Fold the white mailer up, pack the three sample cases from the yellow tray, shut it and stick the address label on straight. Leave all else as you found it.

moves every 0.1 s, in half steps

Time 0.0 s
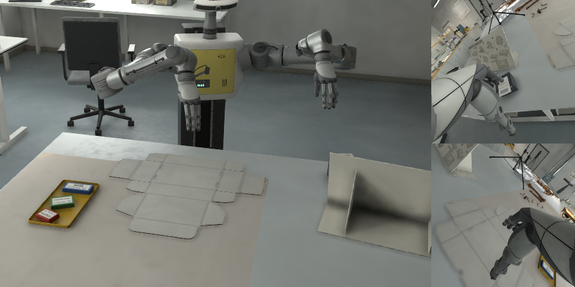C526 R479693697500600500522500402104t509490633i525612635m507613635r489613631e393672735 L602679727500600500478500597104t509510633i525388635m507387635r489387631e642663821

R498498502 L498498502
R498494502 L498494502
R498486502e502490498 L498484502e498490494
R498472502e502476498 L498472502e500478496
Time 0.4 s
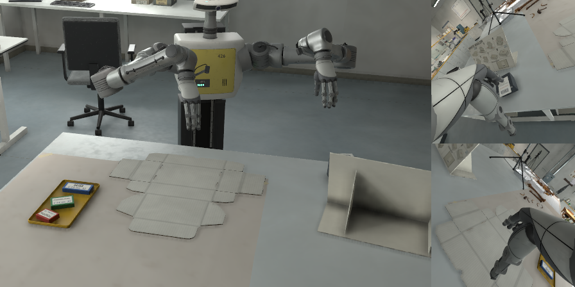C526 R479692697500600500522500402104t509490633i525612635m507613635r489613631e393671735 L602677727500600500478500597104t509510633i525388635m507387635r489387631e642662821

R498458502e502462498 L498458504e500466496
R498448504e502456498 L498448504e498458494
R498450504e504458498 L500450502e498460494
R498458502e504464498 L500458502e499464492
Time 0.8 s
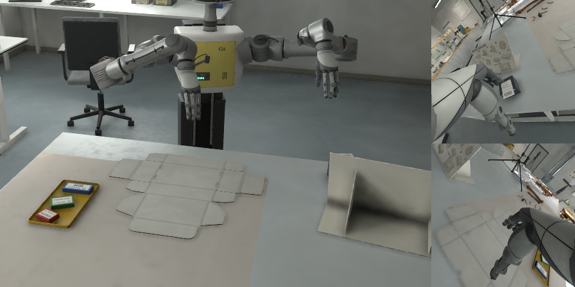C526 R479681697500600500522500402104t509490633i525612635m507613635r489613631e393662735 L602667727500600500478500597104t509510633i525388635m507387635r489387631e642653821

R500460500e502462498 L498458502e498462494
R500460502e502462498 L498458502e498462494
R498458504e502462500 L498458502e498464494
R498460504e502464500 L498460504e498464494
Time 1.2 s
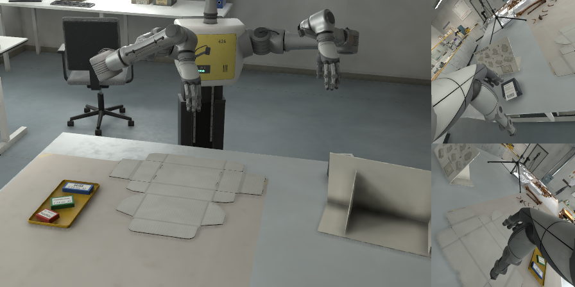C526 R479673697500600500522500402104t509490633i525612635m507613635r489613631e393654734 L602658727500600500478500597104t509510633i525388635m507387635r489387631e642645821

R498456502e502460500 L498456504e498460494
R498452502e502456498 L498452502e498458494
R498458502e502460498 L498456502e498462494
R498464502e502466498 L498462502e498468494
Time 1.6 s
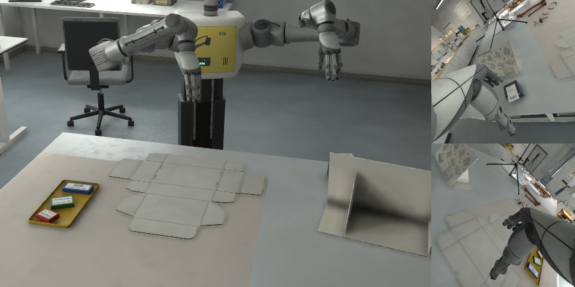C526 R479664697500600500522500402104t509490633i525612635m507613635r489613631e393644734 L602650727500600500478500597104t509510633i525388635m507387635r489387631e642636821

R498466502e502470498 L498466502e500472496
R498464502e502468498 L498464502e500468496
R498462502e502464500 L498460504e498464494
R498464504e502464500 L498464504e500464496
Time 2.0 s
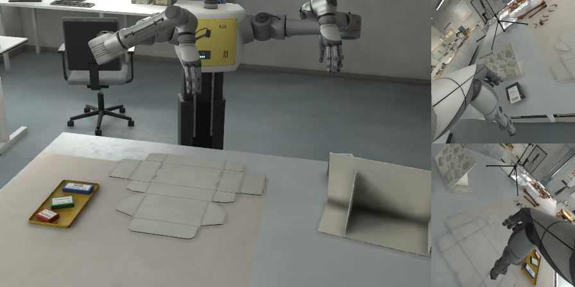C526 R479657697500600500522500402104t509490633i525612635m507613635r489613631e393637735 L602642727500600500478500597104t509510633i525388635m507387635r489387631e642628821

R498474504e500474500 L498474502e500474496
Le498488494
hold
hold
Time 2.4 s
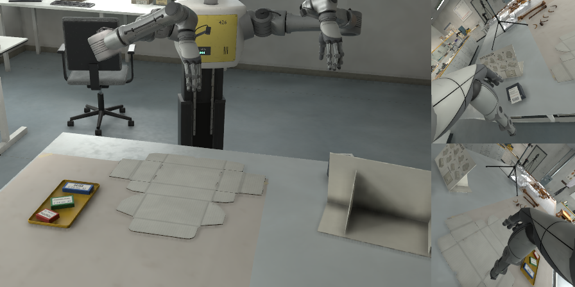C526 R479655697500600500522500402104t509490633i525612635m507613635r489613631e393634735 L602640727500600500478500597104t509510633i525388635m507387635r489387631e642624821

hold
hold
R498496504 B501500499
B505502491
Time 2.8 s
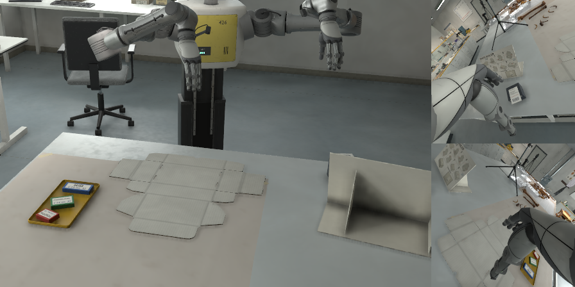C526 R479655697500600500521500402104t509490633i525612635m507613635r489613631e392634735 L601640726500600500478500598104t509510633i525388635m507387635r489387631e642624821

B512505477
B522509460
B530512446
B536514436
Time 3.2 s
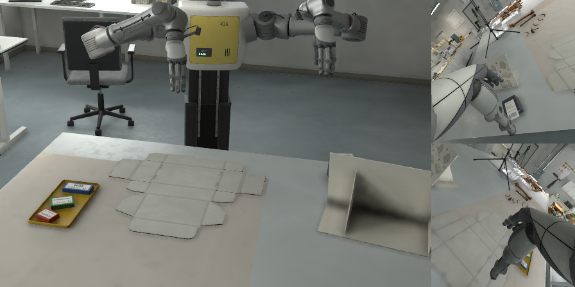C526 R465655690500600500509500400104t509490633i525612635m507613635r489613631e385634738 L590640704499600500491500600104t509510633i525388635m507387635r489387631e642624797

B538514431
B539514430
B536513435
B530511444
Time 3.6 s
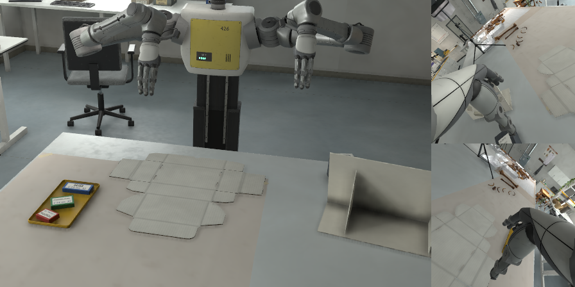C526 R441655683500600500489500401104t509490633i525612635m507613635r489613631e372634746 L567640671500600500510500599104t509510633i525388635m507387635r489387631e636624753

B523509456
B515506472
B506503488
hold
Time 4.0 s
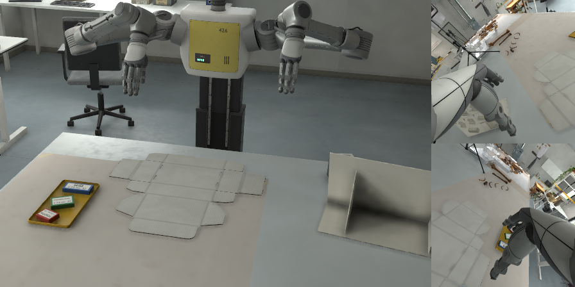C526 R432655682500600500482500402104t509490633i525612635m507613635r489613631e367633751 L557640662500600500517500598104t509510633i525388635m507387635r489387631e630624734

hold
hold
hold
hold
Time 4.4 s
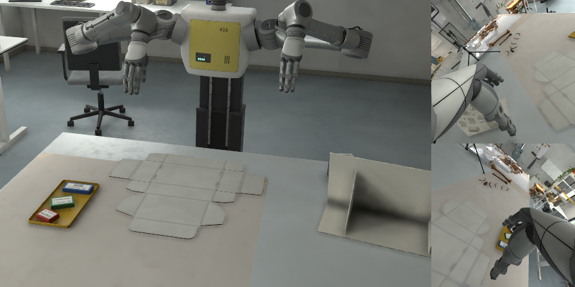C526 R433655683500600500482500402104t509490633i525612635m507613635r489613631e367634751 L557640662500600500517500599104t509510633i525388635m507387635r489387631e630624734

hold
hold
hold
hold
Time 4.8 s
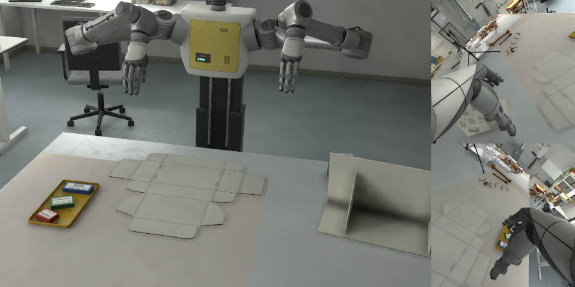C526 R433655683500600500482500402104t509490633i525612635m507613635r489613631e367634751 L557640662500600500517500599104t509510633i525388635m507387635r489387631e630624734

hold
Lt501495501i500497499m500499500
Lt504473505i501484493m500490499r500496499
Lt511435500i503468481m499475495r498487496
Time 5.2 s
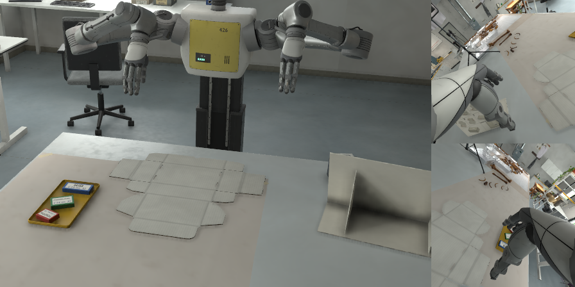C526 R433655682500600500482500402104t509490633i525612635m507613635r489613631e367634751 L557640662500600500517500599099t511495637i525378631m507381635r489385631e630624734

Lt517407480i504464474m499462487r495468484
Lt517414466i503474478m498460478r494468482
Li501488488m499478485r494472479
Li500495494m499489490r497490492
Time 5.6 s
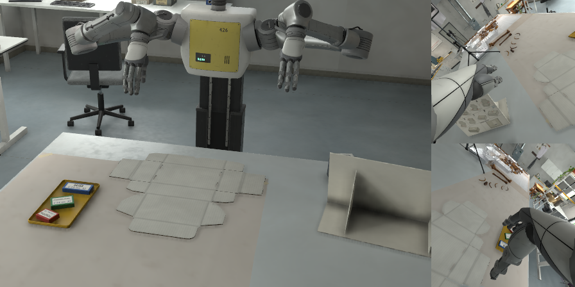C526 R433655682500600500482500402104t509490633i525612635m507613635r489613631e367634751 L557640662500600500517500599040t529401607i528350611m505340616r482348610e630624734

Lt502493492i499498498m500496496
Lt500504498i493521516m499523515r500512510
Lt497521498i490558528m499581517r503560521
Lt494541491i492588523m501609481r506600494
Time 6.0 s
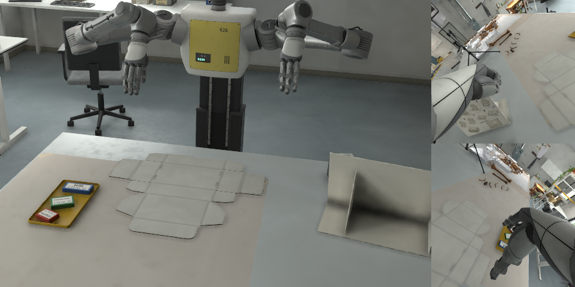C526 R433655682500600500482500402104t509490633i525612635m507613635r489613631e367634751 L557640662500600500517500599003t528408603i519386634m504392635r482384629e630624734

Lt494546485i498578507m503583453r507592458
Lt496532485i500542499m502536455r508549443
Lt499514489i501520496
Lt500505495m500502493
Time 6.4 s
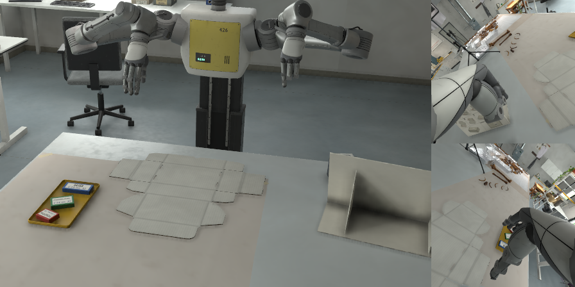C526 R433655682500600500482500402104t509490633i525612635m507613635r489613631e367634751 L557640662500600500517500599000t523449589i518445635m506452585r489457574e630624734

Lt500504498i500504499m501501494r500500496
Rt501505501i500504499m500501500 Li500502500
Rt504527505i501516493m500510499r500504499 Lm500500498
Rt511565500i503531482m499525495r498513496
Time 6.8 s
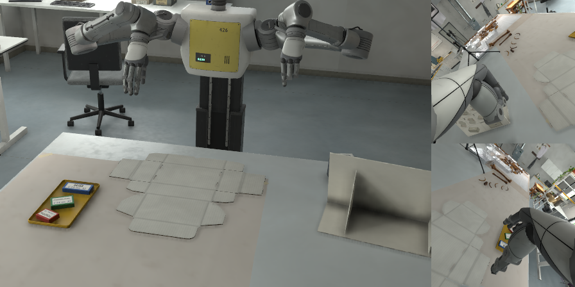C526 R433655682500600500482500402099t511505637i525621631m507619635r489615631e367634751 L557640662500600500517500599000t523452587i518448635m507453580r489457571e630624734

Rt517593480i504537474m499538487r495532484 Li500501500
Rt517586466i503526478m498540478r494532482
Ri501511488m499522485r494528479
Ri500503496m499511490r497510492
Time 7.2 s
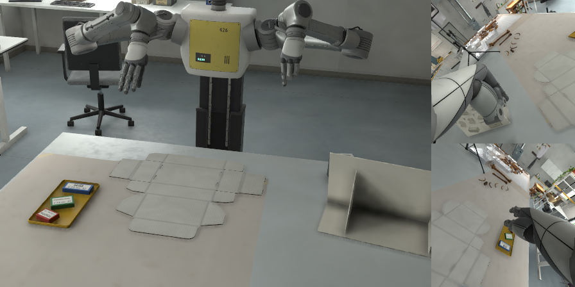C526 R433655682500600500482500402041t529599608i529652608m505660616r482652610e367634751 L557640662500600500517500599000t522452587i519449634m506453580r489457571e630624734

Rt502507492i498497503
Rt500496498i492473522m499477515r501486511
Rt497479497i490437531m499419517r503441521
Rt494458490i492412523m501391480r506401493
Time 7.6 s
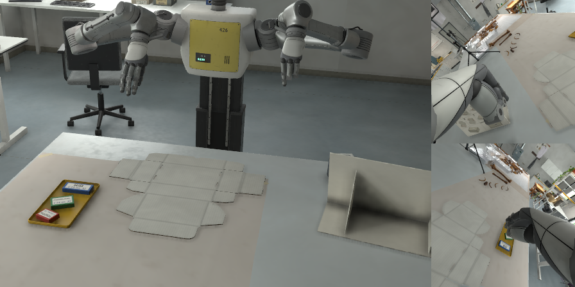C526 R433655682500600500482500402003t528591603i519612634m503608635r483615629e367634751 L557640662500600500517500599000t522452587i519449634m506453580r489457571e630624734

Rt494454486i497430507m503417453r507409458
Ri501459498m502464455r506451443
Rt499488487i501483497
Rt500497495i500495499m500498493r500499487
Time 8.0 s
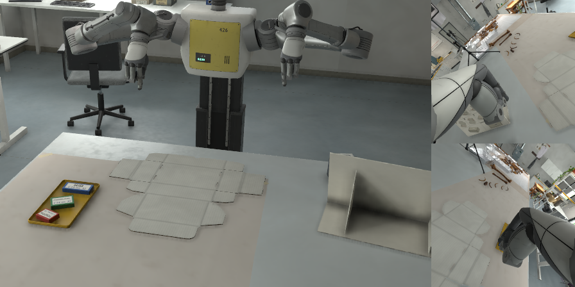C526 R433655682500600500482500402000t522549591i518555636m506547586r489544574e367634751 L557640662500600500517500599000t522452587i519449634m506453580r489457571e630624734

Rt500498498i500497499m500499494r500500496
Rt500499498i500497499 L498498502
Rt500499497 L496498498498502502500
L491496491494504504500
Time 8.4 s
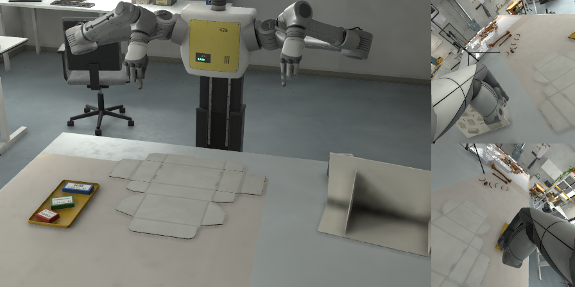C526 R433655682500600500482500402000t522548588i518552635m506547580r489544571e367634751 L556640661499600499518501598000t522452587i519449634m506453580r489457571e630624734

L485496485490508505500
L478494476485510507500e495512492
L472492468481512511500e496512494
L467488461477516512500e495518492
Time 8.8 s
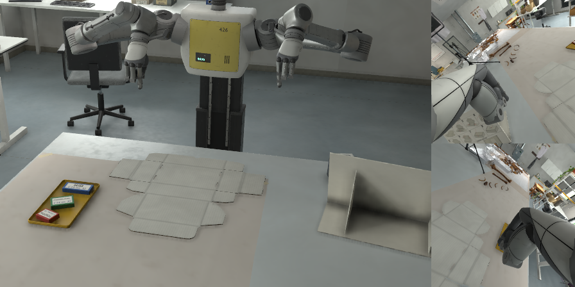C526 R433655682500600500482500402000t523548587i518552635m506547580r489544571e367633751 L551639655492599488526513596000t522452587i519449634m506453580r489457571e630626733

L465486459473520512500e493526489
L461482455467522512500e495530490
L457478455463524513500e493530489
Re502504498 L453476456459528513500e493532491
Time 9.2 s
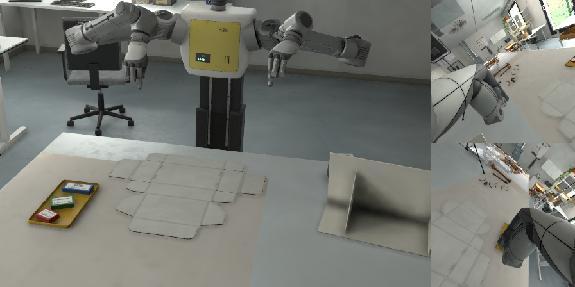C526 R433655682500600500482500402000t523548587i518552635m506547580r489544571e367633751 L542635644481593468539537584000t522452587i519449634m506453580r489457571e629631731

L453472460453530512500e493536491
L450468466447532510500e492542493
L452470476445534508500e491542491
L451470486441536508500e490544493
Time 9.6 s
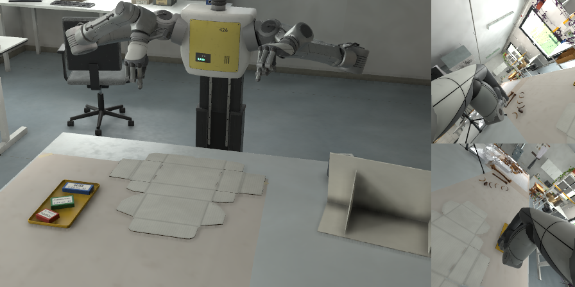C526 R433655682500600500482500402000t523548587i518552635m506547580r489544571e367634751 L531628636465574443553566553000t522452587i519449634m506453580r489457571e627637730

L448476500437538505500e488552493
L449478516434540503500e488550495
L449490534432542499500
L450500548432544497500
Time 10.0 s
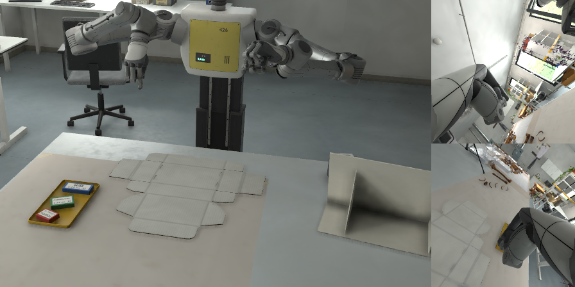C526 R433655682500600500482500402000t523548587i518552635m506547580r489544571e367634751 L520623639446543428561579501000t522452587i519449634m506453580r489457571e626647730

L451510560430546495500
L451526568426546492500e479546490
L452542571425546486500e471544484
L451566568422548476500e466534477
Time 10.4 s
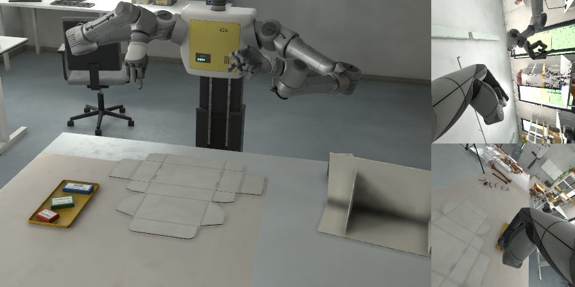C526 R433655682500600500482500402000t523548587i518552635m506547580r489544571e367634751 L509628653425511435558558443000t522452587i519449634m506453580r489457571e623656729

L447592562414548465500e458518467
L448616552409548455500e453504458
L457628535406544447500e451490454
L473632518404542443500e453478454
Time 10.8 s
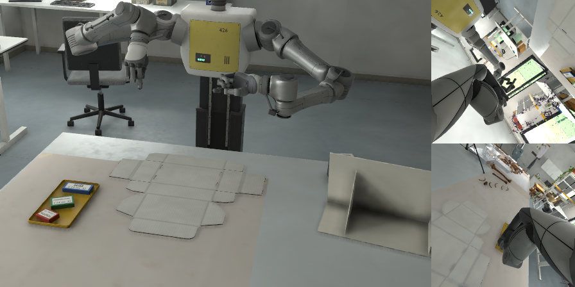C526 R433655682500600500482500402000t523548587i518552635m506547580r489544571e367634751 L499653663409502458541488410000t522452587i519449634m506453580r489457571e615659722

L490626503404542443500e457472459
L507616492408544443500
L521606482414546445500
L534594475422548448500
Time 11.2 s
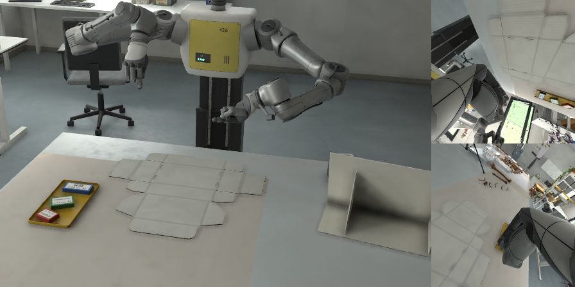C526 R433655682500600500482500402000t523548587i518552635m506547580r489544571e367634751 L502678661403519483497425434000t522452587i519449634m506453580r489457571e608653716

L544582469432548449500
L553570466440546451500e474466476
L557556464449544454500e475472480
L559546466457540455500e477474482
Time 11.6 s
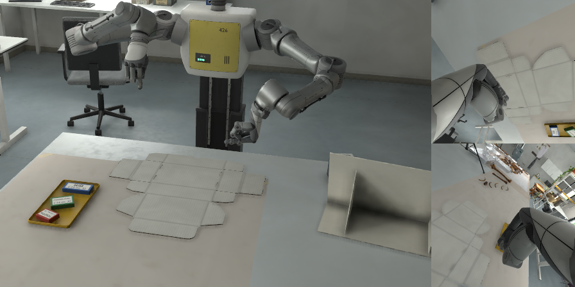C526 R433655682500600500482500402000t523548587i518552635m506547580r489544571e367634751 L514694654412547502454414478000t522452587i519449634m506453580r489457571e605646712

L559534468465536457500e479474484
L554526472475532464500e481478487
L548518476480526468500e483482489
L540512481484520475500e483490489
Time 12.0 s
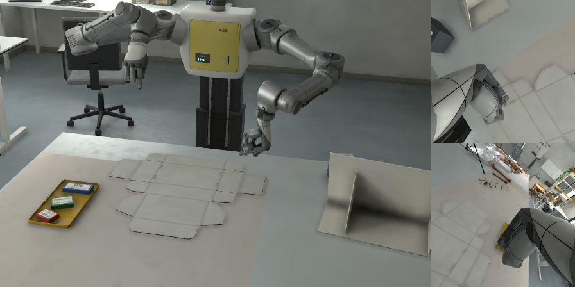C526 R433655682500600500482500402000t523548587i518552635m506547580r489544571e367634751 L526701648428569510432427505000t522452587i519449634m506453580r489457571e602641710

L529506484489516481500
L519504491493510487500
L508500499
hold
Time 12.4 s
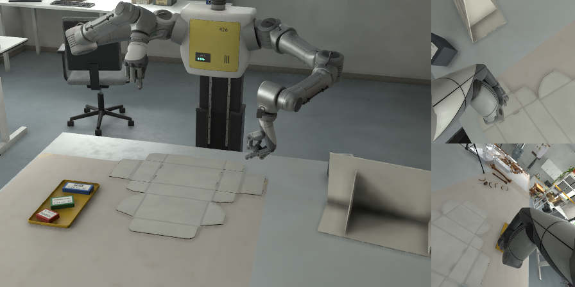C526 R433655682500600500482500402000t523548587i518552635m506547580r489544571e367634751 L530702646434574511427433513000t522452587i519449634m506453580r489457571e601639709

hold
hold
hold
L500496504
L500496506
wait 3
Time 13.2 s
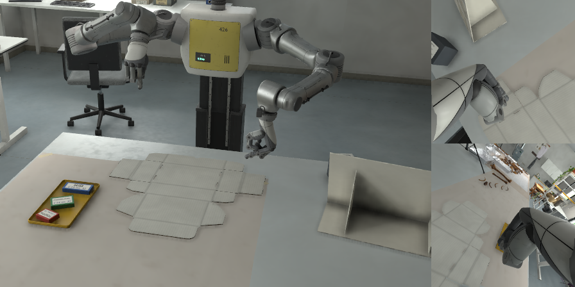C526 R433655682500600500482500402000t523548587i518552635m506547580r489544571e367634751 L529701646434574511427433513000t522452587i519449634m506453580r489457571e602639709

R494516496504514494500 L496504498
R489532487509528487500 L492510493
R485542483511534485500 L493514491500500498500
R483540483509534485500 L493516491
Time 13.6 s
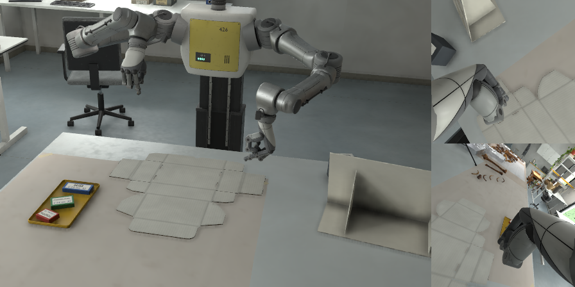C526 R431660680508600505467508406000t523548587i519552635m506547580r489544571e368637750 L529704645434574512427433512000t522452587i519449634m506453580r489457571e599640708

R485540485509534485500 L494514496
R485540487509536485500 L496514498
R487540487511534485500 L496516498
R487540485511534485500e506510494 L496518498
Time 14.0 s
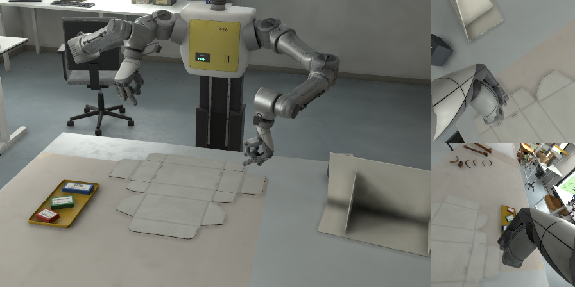C526 R428669677521597509446520418000t523548587i519552635m506547580r489544571e370642749 L528707643434575512426433512000t522452587i519449634m506453580r489457571e597642707

R485540485509534487500e507502492 L498518500
R485538485509534487500 L498518500
R485540487509534485500 L498516500
R485540487511534485500 L498514500
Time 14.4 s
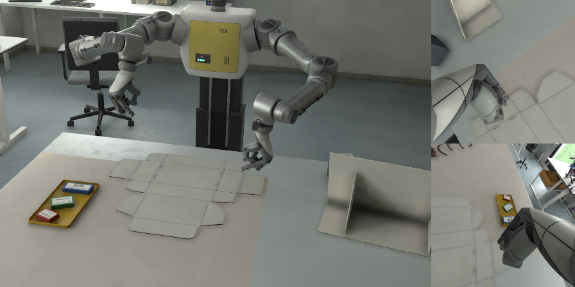C526 R426678673534594510430532436000t523548587i519552635m506547580r489544571e371645748 L527711642434575512426433512000t522452587i519449634m506453580r489457571e596645707

R485540487511534485500 L498518502
R487540487509534485500 L500518502
R487540487509534485500 L500518502
R487540487509534487500 L500518502
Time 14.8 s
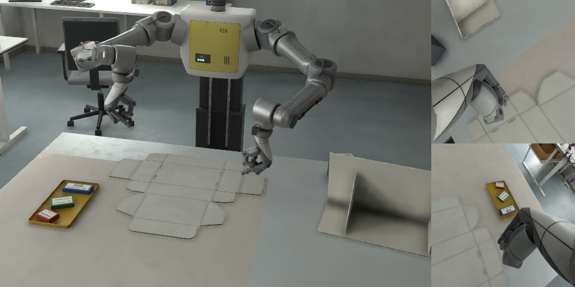C526 R423687669547588507421545458000t523548587i519552635m506547580r489544571e372650748 L527716642434575512427433512000t522452587i519449634m506453580r489457571e595647707

R485542487511536487500 L500518502
R487542487511534485500 L500518502
R487542489509534485500 L500518502
R487542489509534485500e518534495 L500518502
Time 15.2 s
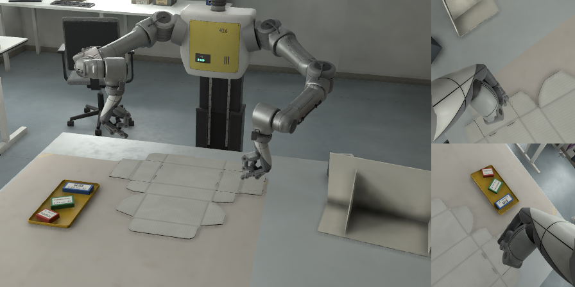C526 R421696666557582501419556483000t523548587i519552635m506547580r489544571e375656747 L527720642434575512426433512000t522452587i519449634m506453580r489457571e595649707

R487546487509534485500e523536494 L500516502
R487556487509534487500 L500518502
R489574487509530489500 L500518502
R493592489507524490500 L500518502
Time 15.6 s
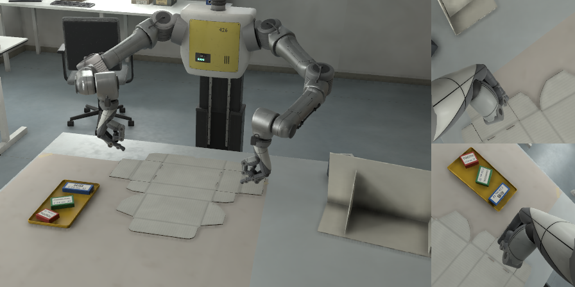C526 R418708662565576492424565507000t523548587i519552635m506547580r489544571e378664747 L527724642434575512426433512000t522452587i519449634m506453580r489457571e593651707

R497604492502514494500 L500518500
R500600496500506498500 L500516500
R502562498 L498508502
R502520500
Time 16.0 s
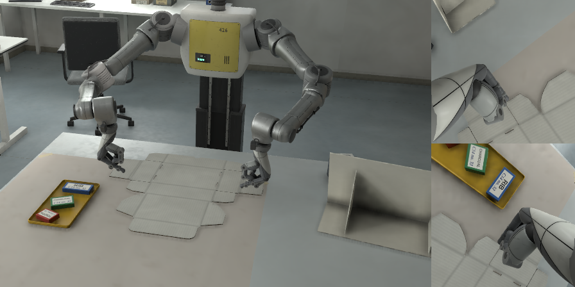C526 R418728660566574489427567513000t523548587i519552635m506547580r489544571e382671748 L526728641434575512426433512000t522452587i519449634m506453580r489457571e592653707

hold
R500498504
hold
hold
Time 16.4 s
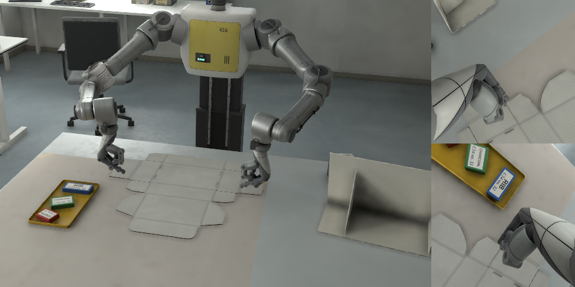C526 R418728660566574489427567512000t523548587i519552635m506547580r489544571e382672748 L526728642434575511426433512000t522452587i519449634m506453580r489457571e592653707

R500496504
hold
R500496504
hold
hold
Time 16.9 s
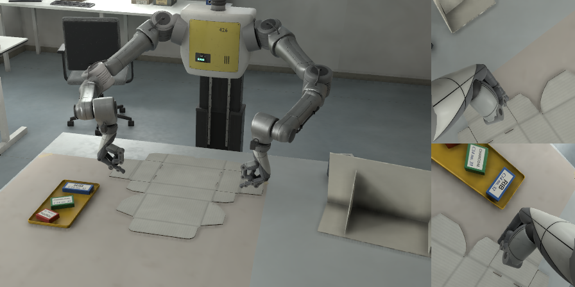C526 R418728660566574489427567512000t523548587i519552635m506547580r489544571e382671748 L526728642434575511426433512000t522452587i519449634m506453580r489457571e592653707

R504518502 L498518504
R506536504 L494536506
R506544504e520526498 L492544505
R504536502500502500500 L492538505
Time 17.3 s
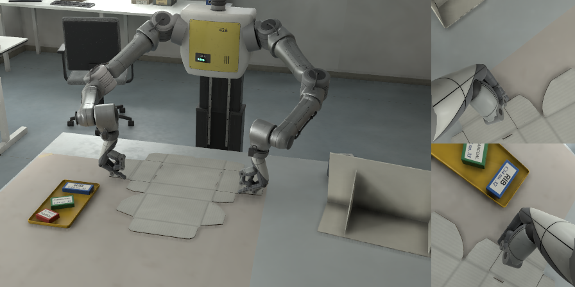C526 R419735661566574489427567513000t523548587i519552635m506547580r489544571e383675748 L525735642434574512427433512000t522452587i519449634m506453580r489457571e590656707

R506530502 L494530506
R504522504 L498522504498500500500
R502520504 L500518504
R502516502i500499500 L498516504
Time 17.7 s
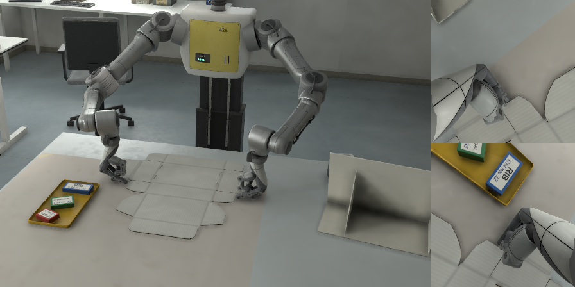C526 R419740661566574488427567513000t523548587i519548633m506546580r489544571e385677749 L524739642434575511427433513000t522453587i519452633m506453580r489457571e589659707

R502512502i499503501 L498514504
hold
Rm501501501
hold
R504508500i499505502m501502501 L496510504i499495502
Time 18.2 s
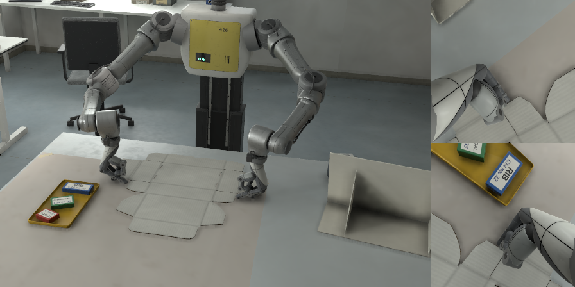C526 R419740661565575488426566513000t522547587i519547633m507546579r489544571e386677748 L525740642435575511426434513000t522453587i519453633m506454579r489457571e588659707

R508506501m500502502 L492506503m501499502
R510502501i499506502 L488502503i499493502
R512498501i499508503 L486500505i499492503
R514496501 L487496507i499493502m500499501
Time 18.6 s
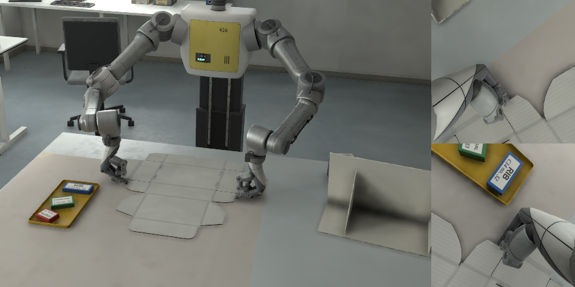C526 R420739660565575488426566513000t523548587i519549633m507548581r489544571e386677748 L523739642435575511426434513000t522452587i519451633m507453581r489457571e587659707

R516496501 L487496507i499494502
R516498501i498508502 L487498507m499500500
R512500507m500499499 L491498511i499493502m499500499
R511502517 L494500520i499495502
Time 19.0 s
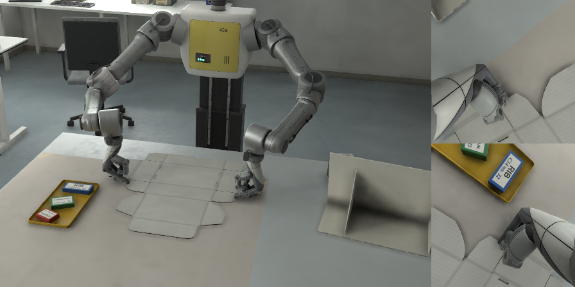C526 R422738660565575488427567513000t523548587i519552634m507548581r489544571e386677748 L522738643435575511426434513000t522452587i519447634m507453581r489457571e588659707

R512502531i499507502 L497502534
R515502543 L500504546
R516502553 L504504558
R519504564 L505504567i499496501
